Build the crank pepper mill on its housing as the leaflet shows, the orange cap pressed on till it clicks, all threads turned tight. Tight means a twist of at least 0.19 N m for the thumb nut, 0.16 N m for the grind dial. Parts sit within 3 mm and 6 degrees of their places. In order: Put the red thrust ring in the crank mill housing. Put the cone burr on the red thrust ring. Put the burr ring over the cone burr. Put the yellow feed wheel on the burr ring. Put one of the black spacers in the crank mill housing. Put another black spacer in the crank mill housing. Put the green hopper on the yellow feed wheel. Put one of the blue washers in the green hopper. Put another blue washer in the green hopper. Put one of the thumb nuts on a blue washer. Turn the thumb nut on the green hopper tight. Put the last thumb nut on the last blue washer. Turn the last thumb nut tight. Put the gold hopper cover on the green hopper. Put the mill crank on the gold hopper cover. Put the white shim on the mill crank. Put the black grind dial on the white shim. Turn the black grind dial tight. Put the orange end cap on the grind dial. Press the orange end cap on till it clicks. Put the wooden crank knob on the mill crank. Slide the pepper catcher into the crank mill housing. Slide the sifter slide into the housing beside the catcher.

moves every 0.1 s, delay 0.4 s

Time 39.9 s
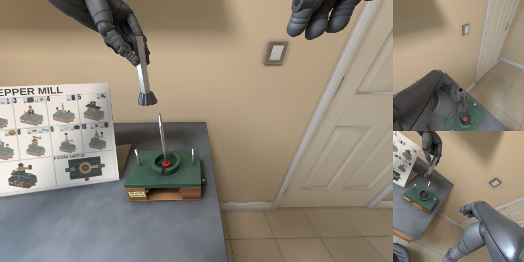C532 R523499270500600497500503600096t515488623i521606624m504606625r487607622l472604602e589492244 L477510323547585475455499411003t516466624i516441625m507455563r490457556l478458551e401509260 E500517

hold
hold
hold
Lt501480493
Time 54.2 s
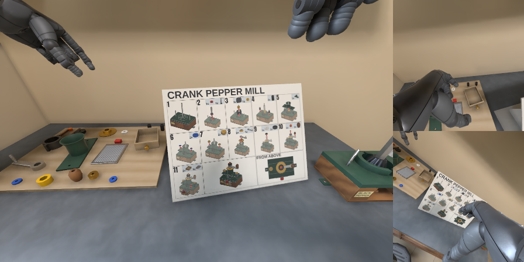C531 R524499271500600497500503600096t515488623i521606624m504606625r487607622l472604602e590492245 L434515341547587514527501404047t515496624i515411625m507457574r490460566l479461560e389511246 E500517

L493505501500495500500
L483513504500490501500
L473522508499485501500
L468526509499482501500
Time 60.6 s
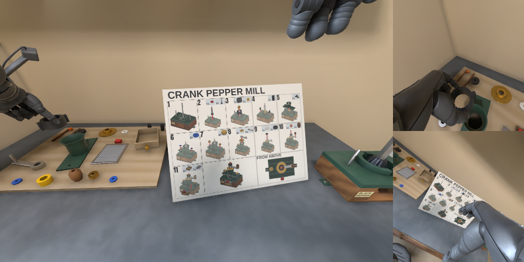C531 R523499270500600497500503600096t515488623i521606624m504606625r487607622l472604602e590492245 L383554354521591535585500448036t515488624i515419625m507455563r490457556l478458551e383520247 E500517

L526471488500521500500
L527472488500521500500
L527472488500521500500
L527474488500521500500
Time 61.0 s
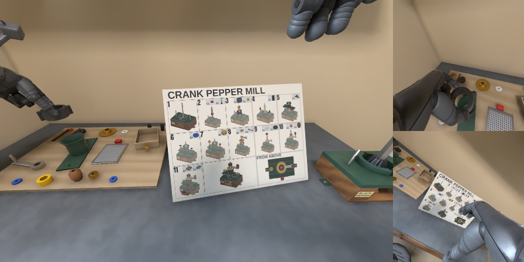C531 R523499270500600497500503600096t515488623i521606624m504606625r487607622l472604602e590492245 L394542349531591526564500423036t515488624i515419625m507455563r490457556l478458551e381519242 E500517

L527476489500521500500
L527481489500521500500
L527485489500521500500
L528489488500521499500
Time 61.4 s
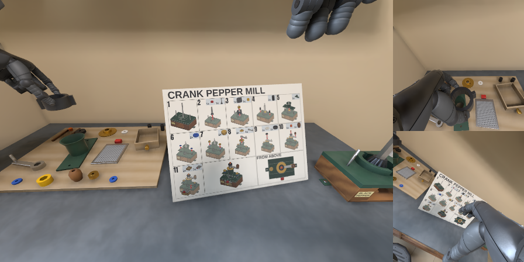C531 R523499270500600497500503600096t515488623i521606624m504606625r487607622l472604602e590492245 L404533345537591517543500410036t515488624i515419625m507455563r490457556l478458551e381518242 E500517

L528491488500521499500
L528495488500520500500
L528496488501521500500
L527498489500521500500
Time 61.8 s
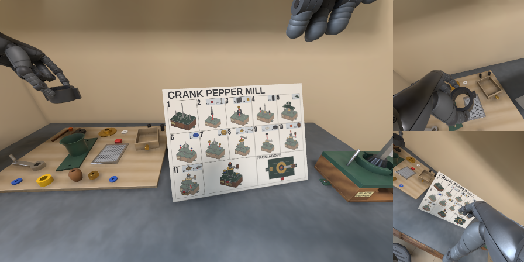C531 R523499270500600497500503600096t515488623i521606624m504606625r487607622l472604602e590492245 L415526340540591504511500401036t515488624i515419625m507455563r490457556l478458551e383517245 E500517

L527498489500521500500
L528498489500521500500
L528497488500520499500
L528498488500521499500
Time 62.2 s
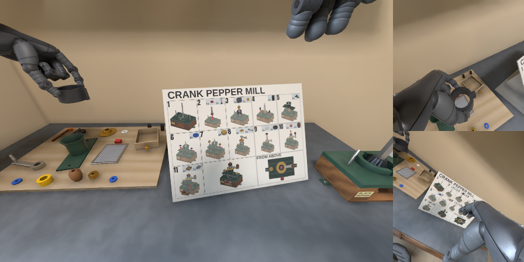C531 R523499270500600497500503600096t515488623i521606624m504606625r487607622l472604602e590492245 L425525336540591495486500401036t515488624i515419625m507455563r490457556l478458551e384518247 E500517

L529498488500521500500
L529498488500521500500e511502518
L529497488500520500500
L528498488500520500500
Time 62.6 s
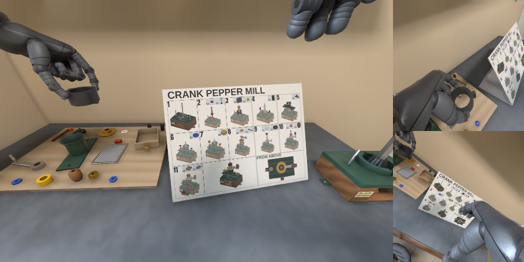C531 R523499270500600497500503600096t515488623i521606624m504606625r487607622l472604602e590492245 L436525331537591482456500410036t515488624i515419625m507455563r490457556l478458551e387518253 E500517

L528498488500521500500
L529498488500521500500e516504521
L529498488500521500500e517506523
L528498488500520500500
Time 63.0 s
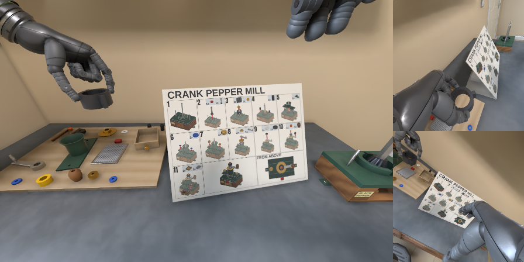C531 R523499270500600497500503600096t515488623i521606624m504606625r487607622l472604602e590492244 L446525327531591474435500424036t515488624i515419625m507455563r490457556l478458551e390519257 E500517

L527498489500519500500
L523498490500516500500
L517498492500513500500
L510498495
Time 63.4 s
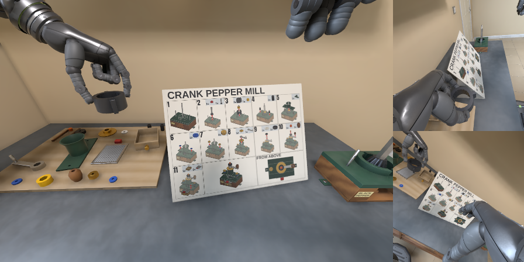C531 R523499270500600497500503600096t515488623i521606624m504606625r487607622l472604602e590492245 L456526322522591466416500446036t515488624i515419625m507455563r490457556l478458551e396520265 E500517

hold
hold
hold
L500498498 B500497499
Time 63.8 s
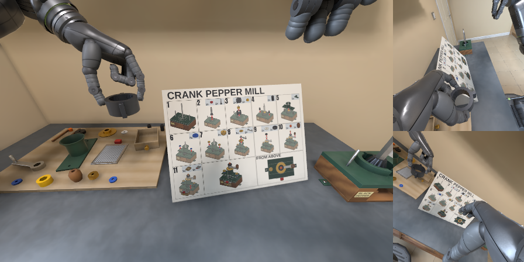C531 R523499270500600497500503600096t515488623i521606624m504606625r487607622l472604602e590492245 L464526319514592462406500465036t515488624i515419625m507455563r490457556l478458551e402519270 E500517

B501488495
B502474489
B503460483
B503448478
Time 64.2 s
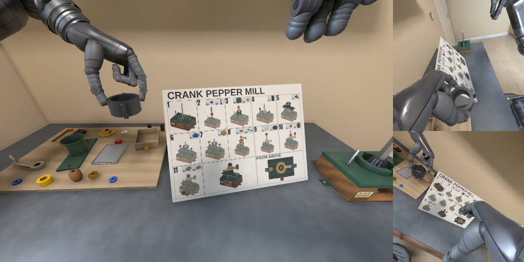C531 R523499270500600497500503600096t515488623i521606624m504606625r487607622l472604602e590492245 L465526319514591462406500465036t515488624i515419625m507455563r490457556l478458551e403519271 E500517

B504440475
B504435473
B504434472
B504436473
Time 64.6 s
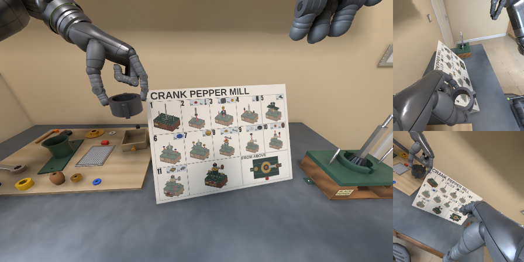C531 R524499271500600497500503600096t515488623i521606624m504606625r487607622l472604602e589493245 L466526319515591462406500465036t515488624i515419625m507455563r490457556l478458551e402519270 E500517

B504441475
B503449479
B502460483
B502473488
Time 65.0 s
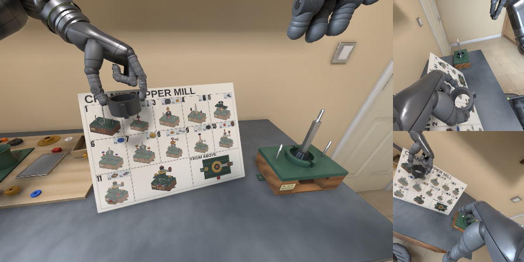C531 R523499270500600497500503600096t515488623i521606624m504606625r487607622l472604602e586492245 L465526318514591462406500465036t515488624i515419625m507455563r490457556l478458551e399519269 E500517

B501487494
L494499499500500499500 B502491496
B504485494
B507472487
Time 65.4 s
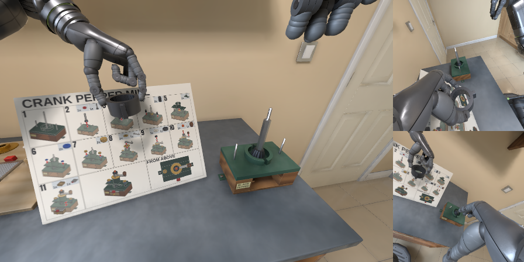C531 R523499270499600497500503600096t515488623i521606624m504606625r487607622l472604602e586492245 L464526318514592462406499465036t515488624i515419625m507455563r490457556l478458551e400519270 E500517

B510458481
B513447476
B514438473
B515435471
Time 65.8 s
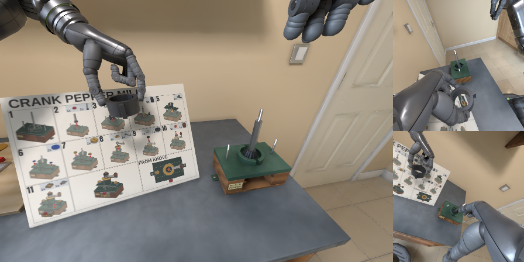C531 R523499271501600498500502600096t515488623i521606624m504606625r487607622l472604602e590492245 L464526319515591462406501465036t515488624i515419625m507455563r490457556l478458551e404520271 E500517

B515435471
B514439473
B512445475
B511454479
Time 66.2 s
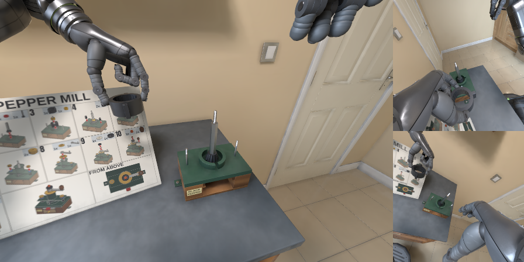C531 R524499271500600497500503600096t515488623i521606624m504606625r487607622l472604602e587493244 L465526319514591462406500465036t515488624i515419625m507455563r490457556l478458551e399519269 E500517

B509465484
B506478490
B502490495
hold
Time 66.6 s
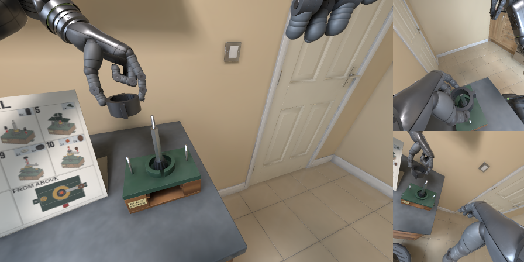C531 R523499270500600497500503600096t515488623i521606624m504606625r487607622l472604602e586492244 L464526318514591462406500465036t515488624i515419625m507455563r490457556l478458551e399519269 E500517

hold
hold
hold
hold
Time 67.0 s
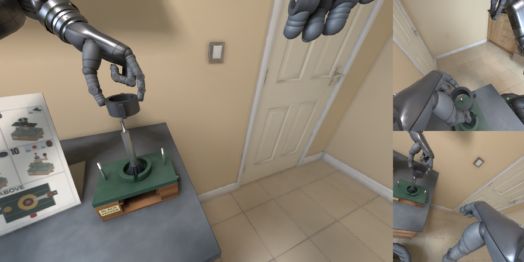C532 R523499270500600497500503600096t515488623i521606624m504606625r487607622l472604602e588492244 L464526318514591462406500465036t515488624i515419625m507455563r490457556l478458551e401519270 E500517

hold
hold
hold
hold
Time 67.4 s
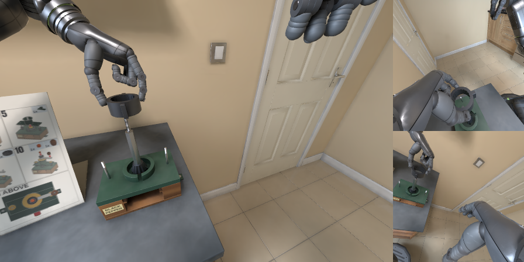C531 R523499271500600497500503600096t515488623i521606624m504606625r487607622l472604602e590492245 L465526319514591462406500465036t515488624i515419625m507455563r490457556l478458551e403519271 E500517

hold
L496505500500501500500
L492512501500502501500
L493521501
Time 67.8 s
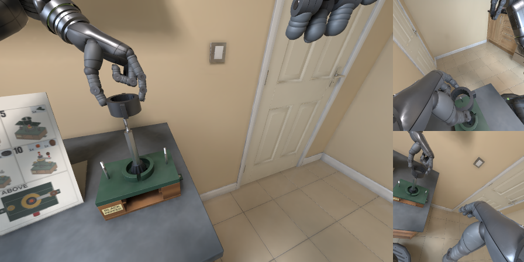C531 R523499270500600497500503600096t515488623i521606624m504606625r487607622l472604602e590492245 L464526318514591462406500465036t515488624i515419625m507455563r490457556l478458551e403519271 E500517

L497525499
L500532499
L501537499
L501540499t501479497
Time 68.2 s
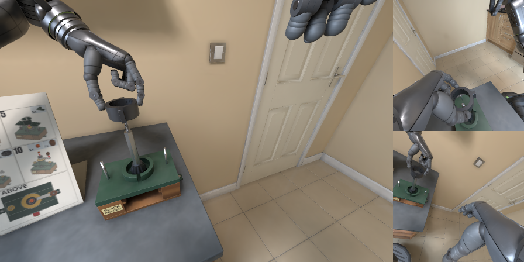C531 R523499271500600497500503600096t515488623i521606624m504606625r487607622l472604602e590492245 L462530319513591462406499467036t515488624i515419625m507455563r490457556l478458551e401522271 E500517

L500541499
L500539499
L501535499
L501529498
